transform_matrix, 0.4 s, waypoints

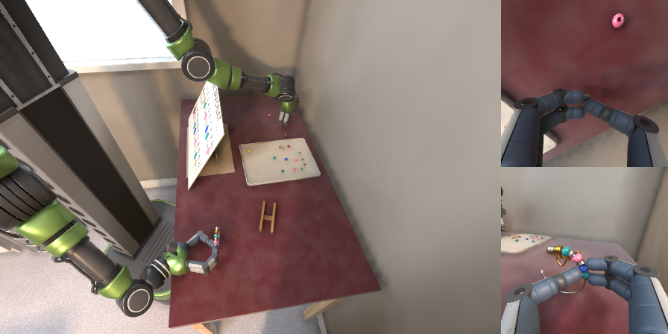R 465 -96 64, 80 60 0, 59 -79 17, 5, tips 0 -12 128, 12 11 130, -12 10 130. L 499 575 24, 1 3 -100, 17 98 4, 0, tips 0 9 129, 12 -8 131, -12 -6 129. Base. Camera 625 -303 732, -20 61 -77, 94 35 2
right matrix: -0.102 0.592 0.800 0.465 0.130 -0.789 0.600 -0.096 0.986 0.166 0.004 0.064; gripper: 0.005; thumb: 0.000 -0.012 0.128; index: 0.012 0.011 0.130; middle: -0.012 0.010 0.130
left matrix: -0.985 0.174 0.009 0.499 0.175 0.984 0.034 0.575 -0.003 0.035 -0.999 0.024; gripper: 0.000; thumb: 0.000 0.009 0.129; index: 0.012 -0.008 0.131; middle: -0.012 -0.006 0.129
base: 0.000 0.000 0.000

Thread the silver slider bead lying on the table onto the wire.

right matrix: -0.102 0.592 0.800 0.465 0.129 -0.789 0.600 -0.096 0.986 0.165 0.004 0.064; gripper: 0.000; thumb: 0.000 -0.009 0.127; index: 0.012 0.006 0.127; middle: -0.012 0.007 0.128
left matrix: -0.985 0.174 0.009 0.499 0.174 0.984 0.034 0.575 -0.003 0.035 -0.999 0.002; thumb: 0.000 0.007 0.128; index: 0.012 -0.007 0.130; middle: -0.012 -0.006 0.130
